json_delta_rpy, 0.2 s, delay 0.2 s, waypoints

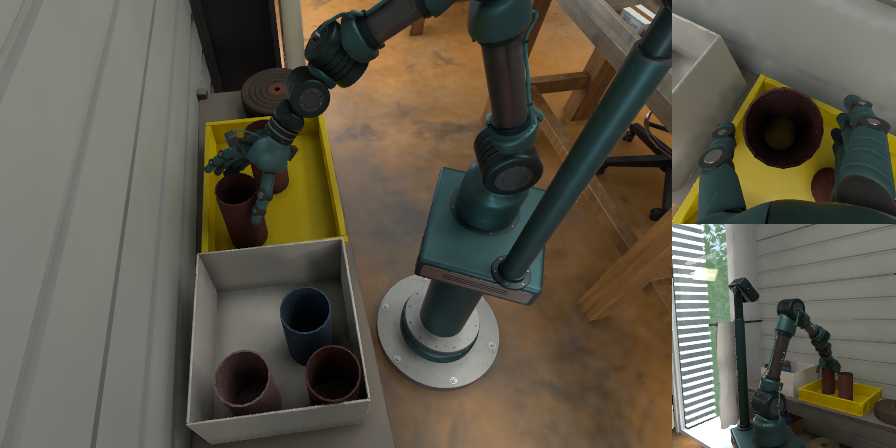R 532 287 155, 45 50 -74, 79 -60 7, 124, tips 0 -72 146, 35 75 146, 12 72 147, -12 69 147, -35 75 146. Camera 167 773 853, 18 -55 -82, -95 -31 0

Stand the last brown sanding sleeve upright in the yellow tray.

{"arm": {"position": {"x": -1.0, "y": 1.3, "z": 37.9}, "rotation": {"roll": 0.4, "pitch": 0.1, "yaw": 0.3}, "grip": 0.86, "thumb": {"thumb_x": 0.0, "thumb_y": 8.2, "thumb_z": -1.5}, "index": {"index_x": 0.0, "index_y": -13.6, "index_z": 0.6}, "middle": {"middle_x": 0.0, "middle_y": -10.7, "middle_z": -0.2}, "ring": {"ring_x": 0.0, "ring_y": -9.6, "ring_z": -0.6}, "little": {"little_x": 0.0, "little_y": -13.6, "little_z": 0.6}}}
